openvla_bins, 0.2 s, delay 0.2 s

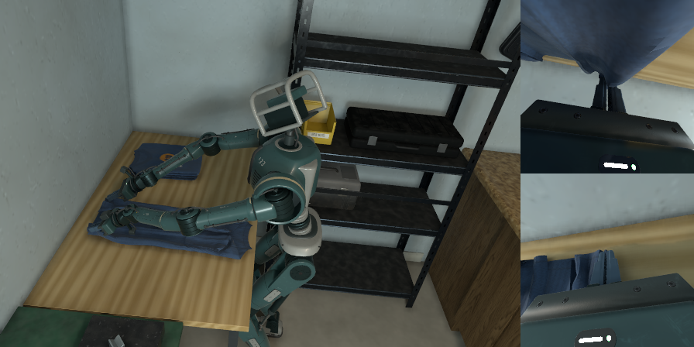R -661 106 1870, -88 41 23, -4 -57 82, 2. L -669 219 1698, -88 32 36, -14 54 -83, 5. Base. Camera 2025, 9 -83 -55

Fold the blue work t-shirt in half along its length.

143 116 118 128 128 128 1 143 115 119 128 128 128 0 128 128 128
